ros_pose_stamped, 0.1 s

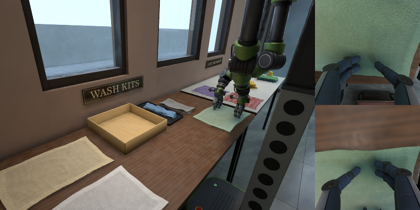R 306 -273 22, 0 2 -100, -7 -100 -2, 31, tips 0 -25 145, 12 24 147, -12 24 147. L 139 -262 21, 0 -2 -100, -8 -100 2, 31, tips 0 25 145, 12 -24 146, -12 -23 146. Base. Camera -101 925 546, 57 -71 -41, -77 -64 4
right_pose: {position: {x: 0.3056, y: -0.2732, z: 0.0218}, orientation: {x: -0.999, y: 0.036, z: 0.002, w: 0.010}}
right_gripper: {position: 0.0315}
right_thumb: {thumb_x: 0.0000, thumb_y: -0.0248, thumb_z: 0.1453}
right_index: {index_x: 0.0115, index_y: 0.0235, index_z: 0.1466}
right_middle: {middle_x: -0.0115, middle_y: 0.0240, middle_z: 0.1466}
left_pose: {position: {x: 0.1390, y: -0.2620, z: 0.0207}, orientation: {x: 0.999, y: -0.038, z: 0.000, w: 0.008}}
left_gripper: {position: 0.0314}
left_thumb: {thumb_x: 0.0000, thumb_y: 0.0248, thumb_z: 0.1453}
left_index: {index_x: 0.0115, index_y: -0.0240, index_z: 0.1464}
left_middle: {middle_x: -0.0115, middle_y: -0.0235, middle_z: 0.1463}
base: {forward: 0.0000, left: 0.0000, turn_left: 0.000}

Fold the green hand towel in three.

right_pose: {position: {x: 0.3056, y: -0.2728, z: 0.0192}, orientation: {x: -0.999, y: 0.036, z: 0.002, w: 0.010}}
right_gripper: {position: 0.0313}
right_thumb: {thumb_x: 0.0000, thumb_y: -0.0245, thumb_z: 0.1453}
right_index: {index_x: 0.0115, index_y: 0.0239, index_z: 0.1469}
right_middle: {middle_x: -0.0115, middle_y: 0.0241, middle_z: 0.1471}
left_pose: {position: {x: 0.1391, y: -0.2616, z: 0.0172}, orientation: {x: 0.999, y: -0.038, z: -0.001, w: 0.008}}
left_gripper: {position: 0.0317}
left_thumb: {thumb_x: 0.0000, thumb_y: 0.0254, thumb_z: 0.1454}
left_index: {index_x: 0.0115, index_y: -0.0240, index_z: 0.1468}
left_middle: {middle_x: -0.0115, middle_y: -0.0237, middle_z: 0.1461}
base: {forward: 0.0001, left: -0.0002, turn_left: 0.000}
